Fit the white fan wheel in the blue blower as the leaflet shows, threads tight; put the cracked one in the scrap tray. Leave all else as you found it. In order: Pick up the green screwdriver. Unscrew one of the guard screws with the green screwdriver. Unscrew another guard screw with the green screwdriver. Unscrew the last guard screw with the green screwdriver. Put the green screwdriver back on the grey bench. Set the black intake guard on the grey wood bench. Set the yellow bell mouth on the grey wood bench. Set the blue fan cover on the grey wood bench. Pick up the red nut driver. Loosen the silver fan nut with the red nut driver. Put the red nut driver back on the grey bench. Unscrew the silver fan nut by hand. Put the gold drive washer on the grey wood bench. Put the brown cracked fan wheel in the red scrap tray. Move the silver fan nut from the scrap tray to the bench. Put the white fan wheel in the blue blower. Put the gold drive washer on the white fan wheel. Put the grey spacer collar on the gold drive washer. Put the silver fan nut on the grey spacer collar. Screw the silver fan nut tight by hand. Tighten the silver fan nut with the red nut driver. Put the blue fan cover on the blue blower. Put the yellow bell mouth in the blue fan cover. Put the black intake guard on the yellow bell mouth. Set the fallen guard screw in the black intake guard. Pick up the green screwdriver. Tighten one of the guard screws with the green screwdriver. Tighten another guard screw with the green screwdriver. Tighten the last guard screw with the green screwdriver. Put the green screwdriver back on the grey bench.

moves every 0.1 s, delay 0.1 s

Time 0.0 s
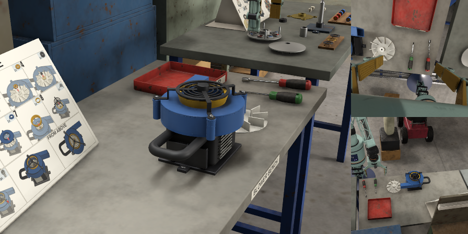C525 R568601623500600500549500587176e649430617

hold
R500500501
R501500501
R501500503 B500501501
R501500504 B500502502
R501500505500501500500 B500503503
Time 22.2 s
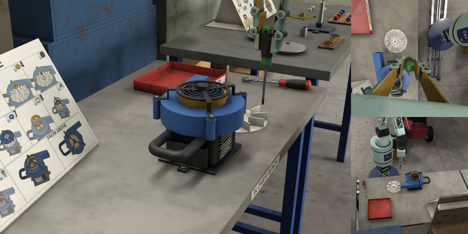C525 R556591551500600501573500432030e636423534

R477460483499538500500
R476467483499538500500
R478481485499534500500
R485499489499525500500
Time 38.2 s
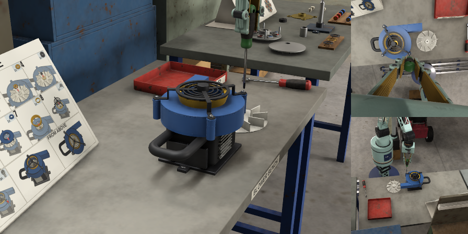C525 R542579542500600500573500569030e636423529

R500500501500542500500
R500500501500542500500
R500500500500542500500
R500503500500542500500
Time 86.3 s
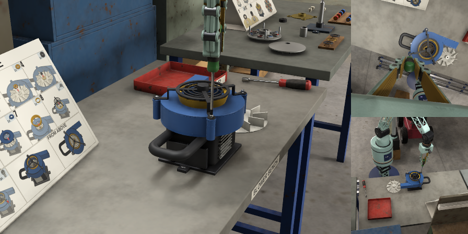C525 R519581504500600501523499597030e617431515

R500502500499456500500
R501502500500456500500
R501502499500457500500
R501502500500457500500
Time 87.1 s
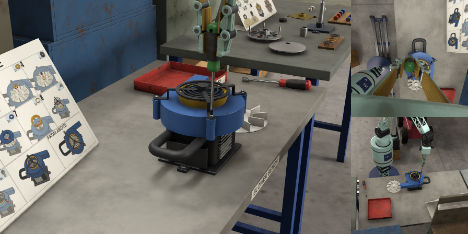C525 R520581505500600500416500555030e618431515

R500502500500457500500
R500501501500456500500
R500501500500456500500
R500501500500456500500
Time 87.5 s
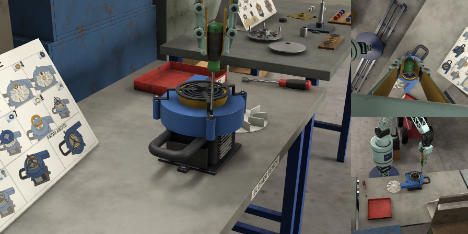C525 R520581505500600500400500496030e618431515

R500501500500457500500
R500501500500457500500
R500501500500457500500
R499501501500458500500
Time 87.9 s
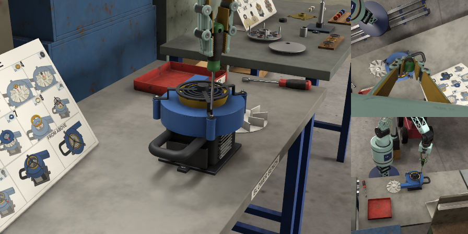C525 R520581505500600500421500439030e618431515

R499501501500458500500
R499501500500458500500
R499501500500462500500
R500501500501478500500
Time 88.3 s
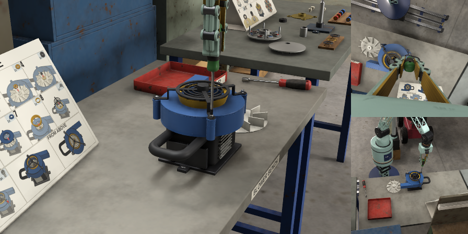C525 R520581505500600500471500404030e617431515

R500501500500492501500
hold
hold
R499496500
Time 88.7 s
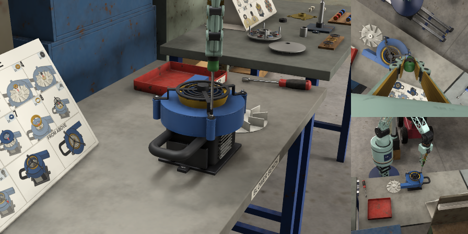C525 R520581505500600500491500400030e618431515

R500492500500503500500
R501492500500518500500
R501496500500534500500
R500499499500541500500
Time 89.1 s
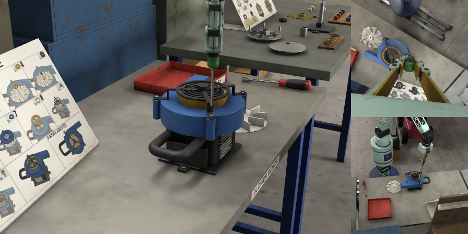C525 R520579505500600500481500402030e619430515

R500500499500542500500
R500500499500542500500
R501500500500541500500
R501499500500542500500
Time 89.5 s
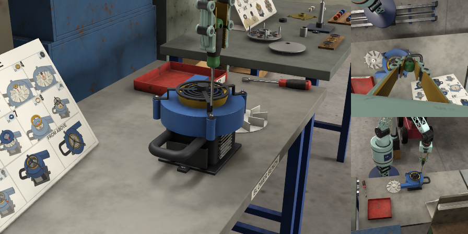C525 R520579505500600500428500431030e619430515

R500500500500542500500
R500500499500542500500
R500500499500542499500
R500499499500542500500
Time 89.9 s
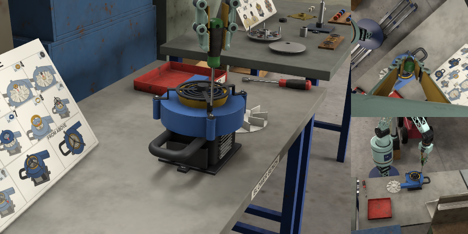C525 R520579505500600500401500484030e619430515

R500500500500541500500
R500500499500542500500
R500500499500542500500
R500500499500542500500
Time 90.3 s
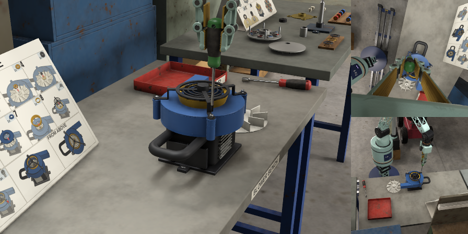C525 R520579505500600500410500544030e619431515

R500500500500542500500
R499500500500542500500
R499499500500542500500
R499499500500542500500
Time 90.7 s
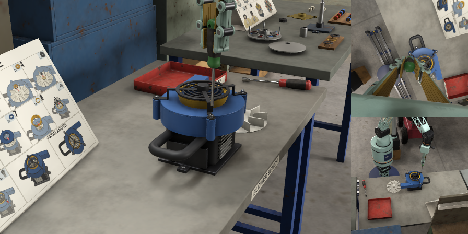C525 R520579504500600500452500588030e618431515

R499500500500542500500
R499500500500542500500
R499500500500543500500
R500500500500542501500
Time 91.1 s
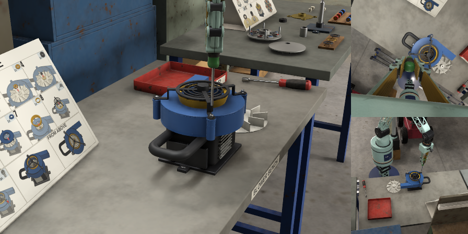C525 R519579504500600500511500599030e618431515

R499500500500542501500
R500499500500542500500
R500499501500542500500
R500500501500542500500
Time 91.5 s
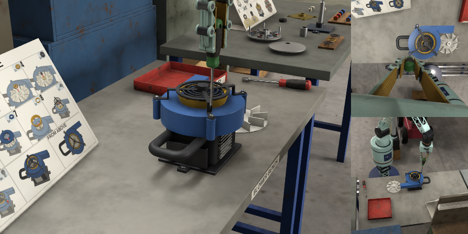C525 R519579504500600500567500574030e618431515

R500500501500542500500
R499501500500542500500
R499504500500542500500
R500507501500542500500
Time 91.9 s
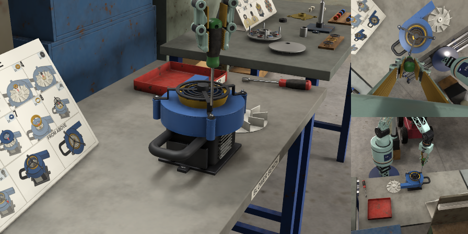C525 R519579505500600500598500522030e618431515

R500508501500534500500
R500504500500504501500
R500501499500474501500
R500501499500460501500
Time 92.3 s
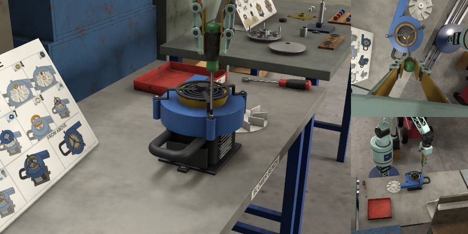C525 R519581505501600500598499482030e617432515

R500501499500458500500
R500501499500457500500
R500501499500457500500
R500501500500457500500
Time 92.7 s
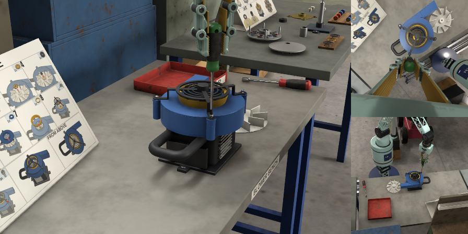C525 R519581505500600501591499540030e617432515

R500501500499458500500
R501501500499457500500
R501501499500457501500
R501501499500457501500
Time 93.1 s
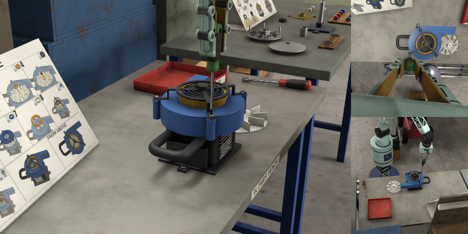C525 R519581505500600500551500586030e617431515

R500501499500458500500
R500501500499458499500
R500501500499458500500
R501501500499458500500
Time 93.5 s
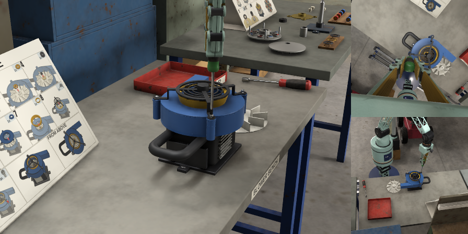C525 R519581504500600501492499600030e617431514

R501501500500458500500
R501501500500458500500
R501501501499458500500
R500501501499458500500
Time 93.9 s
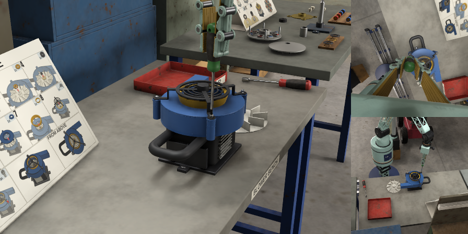C525 R520581504500600501436499577030e618431514

R500501501500458499500
R500501500501458500500
R500501500501458500500
R500501501500458500500
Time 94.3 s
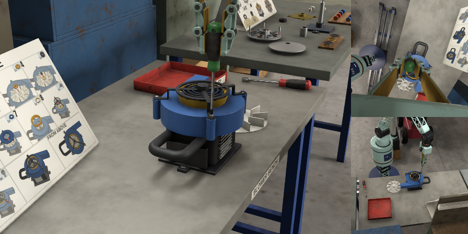C525 R520581505500600500403500525030e618431515

R500501501500458500500
R500501501500458500500
R500501500501458500500
R499501500501458500500
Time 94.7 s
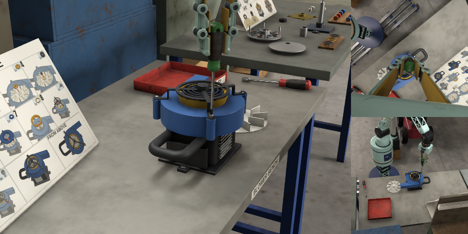C525 R520581505500600500406500465030e618431515

R499501501500458500500
R499501501500458500500
R499501501500458500500
R500501500501458501500
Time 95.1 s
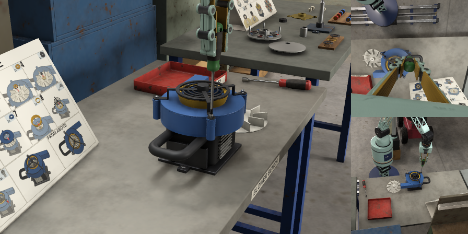C525 R520581505500600499444500417030e617431515

R499501500501464501500
R499501500500479500500
R499501500500493500500
hold
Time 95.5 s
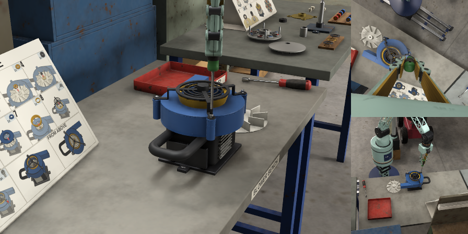C525 R519581505500600500490500401030e617431515

hold
R500496500
R500491500500503500500
R500491500500517500500
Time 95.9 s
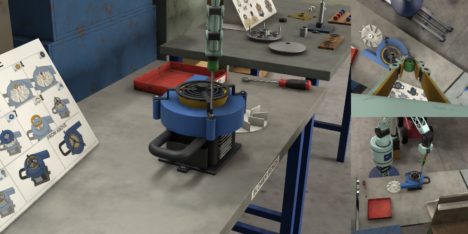C525 R519581505500600500490500400030e618431515

R501496500500533500500
R500500500500541500500
R501500499500542500500
R500500499500542500500
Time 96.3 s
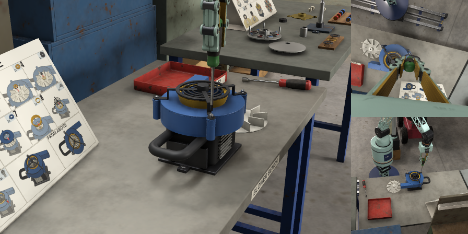C525 R520579505500600500453500412030e619430515

R501500499500542500500
R501499500500542500500
R501499500500542500500
R500500499500542500500
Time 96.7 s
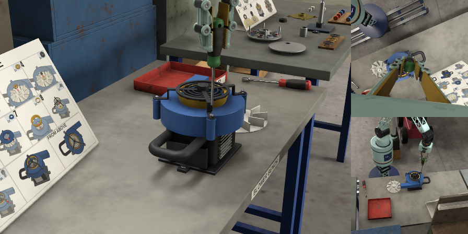C525 R520579505500600500411500455030e619430515

R500500499500542500500
R500500499500542500500
R500499500500542500500
R499500500500542500500
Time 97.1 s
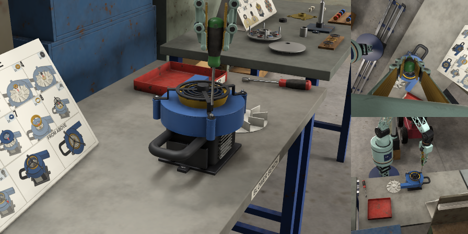C525 R520578505500600500401500515030e619430515

R499500500500542500500
R500500499500542500500
R500500499500542500500
R499500499500542500500
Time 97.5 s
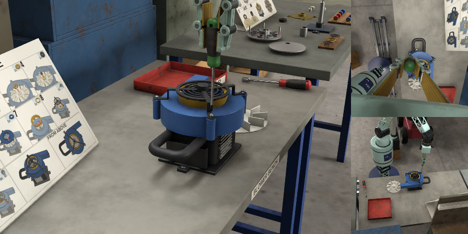C525 R520579505500600500428500569030e619430515

R499500500500542500500
R499499500499542500500
R500499500500542500500
R499500500500542500500
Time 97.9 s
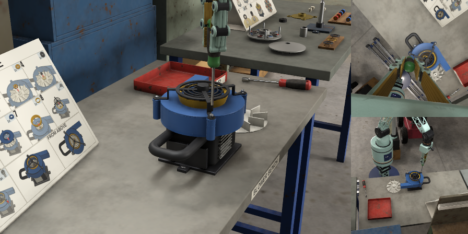C525 R519578504500600500481500598030e618431515

R499500500500542500500
R499500500500542500500
R500500500500542500500
R499500500500542500500
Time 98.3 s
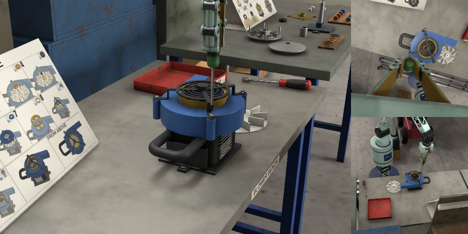C525 R519578504500600500541500591030e618431515

R499499501500542501500
R500500501500542500500
R500500501500542500500
R499501501500542500500
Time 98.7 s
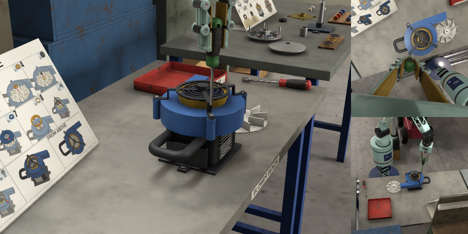C525 R519578505500600500586500551030e618431515

R500503500500542500500
R500507500500541500500
R500508500500534500500
R500505500500505500500
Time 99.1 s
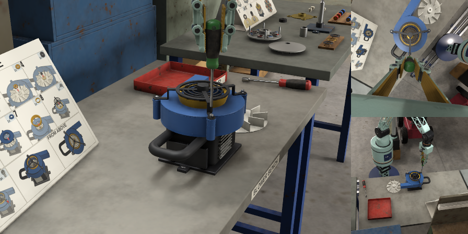C525 R519580505500600500600500492030e617431515

R500501500500475501500
R501501499500459501500
R500501499500457501500
R500501499500457501500
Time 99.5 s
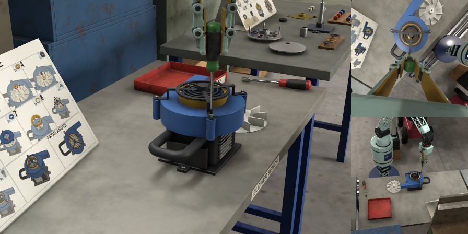C525 R519581505500600500599500511030e617431515

R500501500500457500500
R500501500500458500500
R500501500500458500500
R500501499500458501500
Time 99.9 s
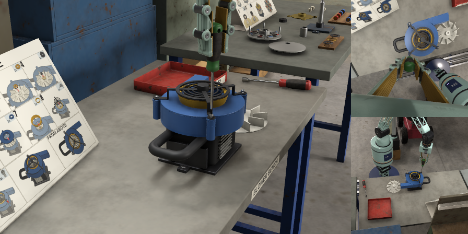C525 R519581505500600500575500567030e617431515

R500501499500457501500
R500501500500457500500
R500501500499458500500
R501501500499458501500
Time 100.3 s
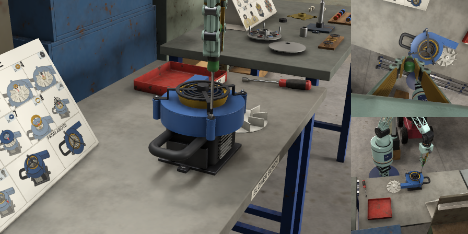C525 R519581504500600501522499598030e617431514

R501501500500458501500
R501501500500458500500
R500501500500458500500
R501501500500458500500
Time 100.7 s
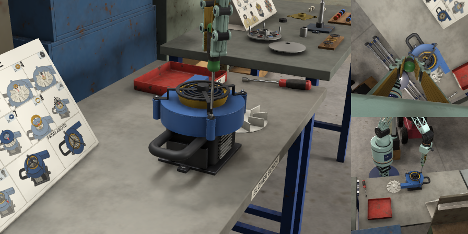C525 R520581504500600501462499592030e618431515

R501501500500458500500
R500501501500458500500
R500501501500458499500
R500501501500458500500
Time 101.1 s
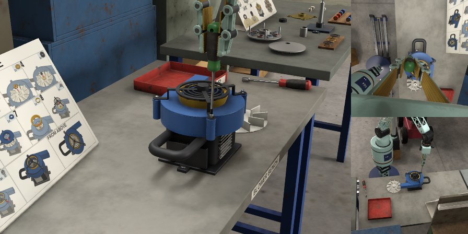C525 R520581505500600500415499553030e618431515

R500501500500458500500
R500501501500458500500
R500501501500458500500
R500501500500458500500
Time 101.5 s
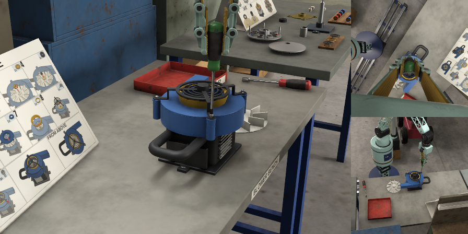C525 R520581505500600500400500495030e618431515

R500501500501458500500
R499501500501458500500
R499500501500458500500
R499500501500458500500
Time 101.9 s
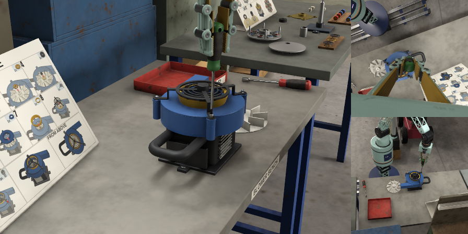C525 R520581505500600500422500438030e618431515

R500500501500458501500
R500500500501458501500
R499500500500463500500
R499500500500479500500
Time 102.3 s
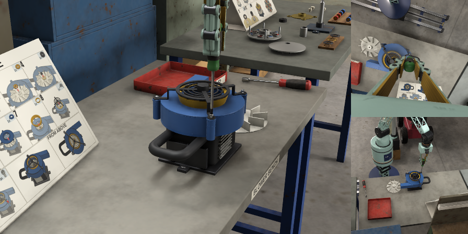C525 R520581505500600500472500404030e618431515

R499500500500493500500
hold
hold
R500495500
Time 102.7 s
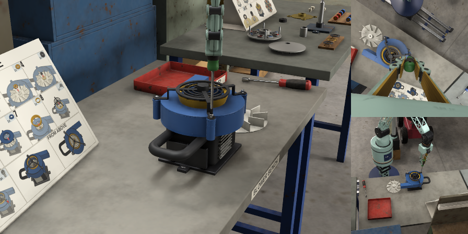C525 R520581505500600500491500400030e617431515

R500491500
R501491500500501501500
R500497500500504500500
R500500500500517500500
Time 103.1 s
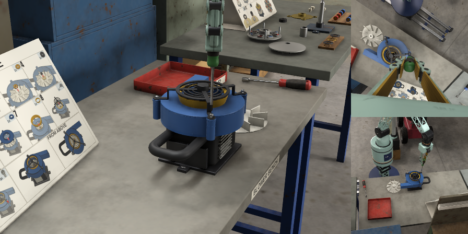C525 R519578505499600500490500400030e619430515

R500500500500533500500
R501499500500541500500
R501499500500542500500
R501500499500541499500
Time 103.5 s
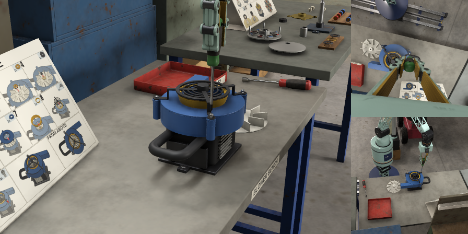C525 R520578505499600500452500412030e619430515

R501500499500541500500
R500500499500542500500
R500499500500542500500
R500500500500542500500
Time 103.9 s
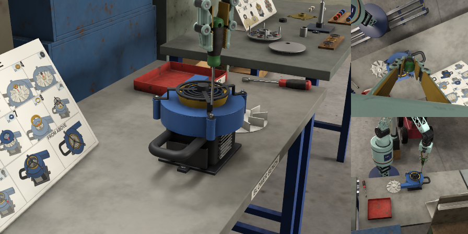C525 R520578505500600500411500455030e619430515

R500500499500542500500
R500500499500542500500
R500500499500542500500
R500500500500542500500
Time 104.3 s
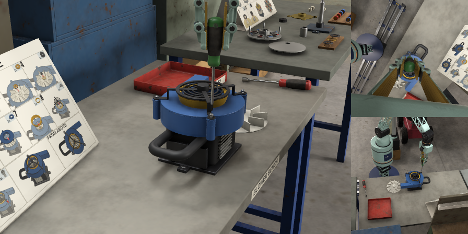C525 R520578505500600500401500515030e619430515

R500499500500542500500
R499499500500541500500
R499500499500542500500
R499500499500542500500
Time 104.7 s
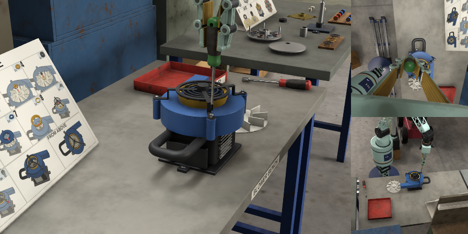C525 R520578505500600500428500569030e619430515

R500500500500542500500
R500500500500542500500
R499500500500542500500
R499500500500542500500
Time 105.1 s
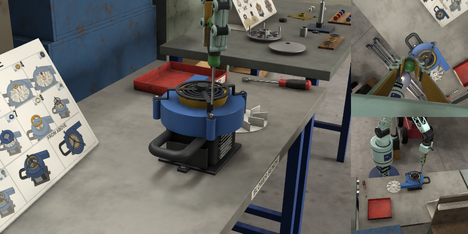C525 R520578504500600500481500598030e619431515

R499500500500542500500
R499500500500542501500
R499499500500542501500
R500499500500542500500
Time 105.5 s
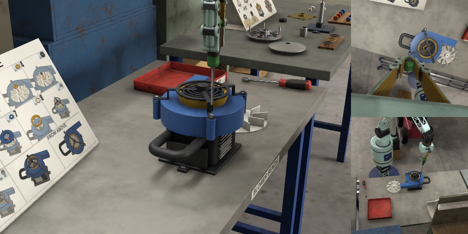C525 R519578504500600500541500591030e618431515

R500500501499542500500
R499500501500542500500
R500500501500542500500
R500500500500542500500
